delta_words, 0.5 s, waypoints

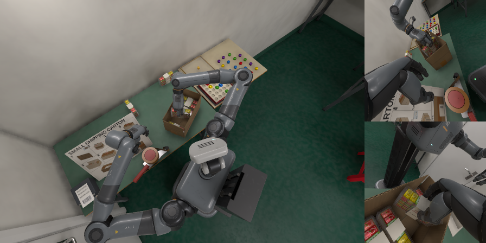R -34 997 509, 0 100 -3, -8 -3 -100, 32, tips 17 23 123, 26 71 125, 6 71 125, -14 42 56. L -243 888 284, -4 100 -8, -45 -9 -89, 43, tips 17 -17 123, 26 -77 125, 6 -77 124, -13 -40 67. Base. Camera 1968, -2 92 40, 100 2 0

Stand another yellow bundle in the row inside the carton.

R down 35 cw 21 close 14t501518496i499490498m500492497r500499501 L down 1 near 1 tipnear 1 open 1t500501501i500500500m500501500r500500500 B500500500
